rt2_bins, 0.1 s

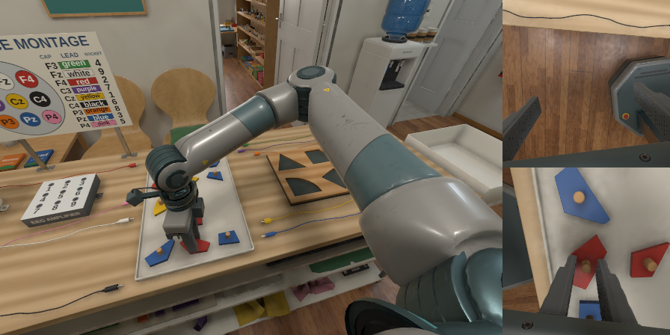R 469 -55 30, 0 0 -100, 89 -45 0, 28. L 390 411 228, 0 0 -100, 0 -100 0, 128. Base. Head -29 41. Camera 128 -39 557, 66 -37 -66, -48 -88 0

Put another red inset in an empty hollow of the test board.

0 128 128 128 128 128 128 242 128 128 128 128 128 128 0 128 128 128 128 128
